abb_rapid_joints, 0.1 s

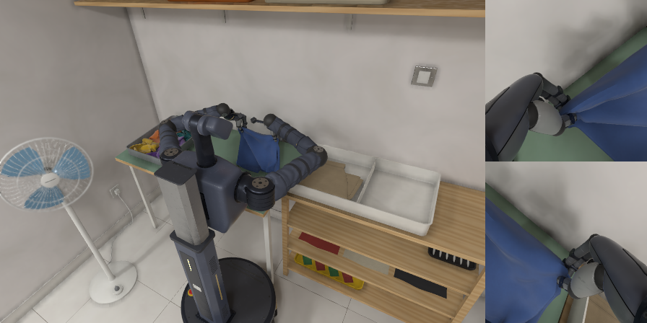R joints 88 19 -80 91 50 -78 64, 624 5 941, 10 4 -99, 98 15 10, 2, tips 15 36 124, 20 53 125, 4 53 125, -12 48 122, -27 50 110. L joints 87 52 -79 101 60 -68 48, 626 229 941, 9 -3 -100, -99 7 -9, 3, tips 18 -38 124, 22 -57 126, 4 -55 126, -13 -49 122, -27 -51 109. Torso joints 585. Base. Camera -640 -687 1880, 64 48 -60, 54 -84 -9
T_ROB_R: MoveAbsJ [87.6,19.4,-80.0,91.3,50.2,-78.3,64.2], vmax, fine, tool0;
T_ROB_R: g_MoveTo 1.7;
T_ROB_R: Set_thumb [14.6,36.3,123.7];
T_ROB_R: Set_index [20.3,53.1,125.0];
T_ROB_R: Set_middle [4.1,52.8,124.7];
T_ROB_R: Set_ring [-12.3,48.3,121.9];
T_ROB_R: Set_little [-27.4,49.9,109.5];
T_ROB_L: MoveAbsJ [86.7,52.3,-78.6,101.0,60.1,-68.0,48.5], vmax, fine, tool0;
T_ROB_L: g_MoveTo 3.4;
T_ROB_L: Set_thumb [18.2,-37.6,124.0];
T_ROB_L: Set_index [21.5,-57.3,126.0];
T_ROB_L: Set_middle [4.3,-54.9,125.7];
T_ROB_L: Set_ring [-12.9,-49.4,122.4];
T_ROB_L: Set_little [-27.4,-50.8,109.4];
Set_torso [584.7];
Set_base [0.0,0.0,0.0];

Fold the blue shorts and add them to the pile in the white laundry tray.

T_ROB_R: MoveAbsJ [89.3,20.5,-78.7,94.5,50.5,-80.4,64.7], vmax, fine, tool0;
T_ROB_R: g_MoveTo 0.0;
T_ROB_R: Set_thumb [16.4,49.8,119.1];
T_ROB_R: Set_index [20.0,46.4,122.6];
T_ROB_R: Set_middle [4.6,50.3,123.9];
T_ROB_R: Set_ring [-12.3,49.1,121.9];
T_ROB_R: Set_little [-27.2,50.5,109.5];
T_ROB_L: MoveAbsJ [88.4,53.3,-77.1,103.7,60.4,-70.0,49.3], vmax, fine, tool0;
T_ROB_L: g_MoveTo 0.0;
T_ROB_L: Set_thumb [17.0,-52.3,119.0];
T_ROB_L: Set_index [20.6,-46.4,121.8];
T_ROB_L: Set_middle [4.2,-50.7,123.3];
T_ROB_L: Set_ring [-12.8,-48.6,122.0];
T_ROB_L: Set_little [-27.3,-50.7,109.4];
Set_base [-0.1,0.0,0.0];
